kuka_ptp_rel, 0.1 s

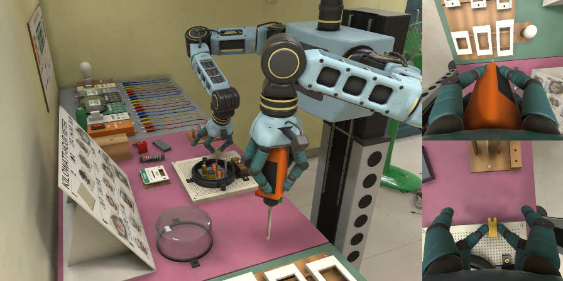R joints 91 29 -113 120 -99 96 95, 336 -156 47, -2 -44 -90, -100 5 0, 112, tips 18 -72 129, 19 57 134, -19 15 131, -19 -14 131. L joints 101 77 -82 102 -84 107 22, 432 393 258, 0 0 -100, 100 -9 0, 19, tips 19 17 130, 19 -18 130, -19 -17 130, -19 17 130. Torso joints 676. Base. Camera 718 868 612, -30 -84 -45, -94 34 -1

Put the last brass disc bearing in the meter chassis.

R: PTP_REL {A1 -0.22, A2 -0.09, A3 -0.19, A4 -0.18, A5 -0.27, A6 -0.19, A7 0.01}
L: GRIP(4.6)
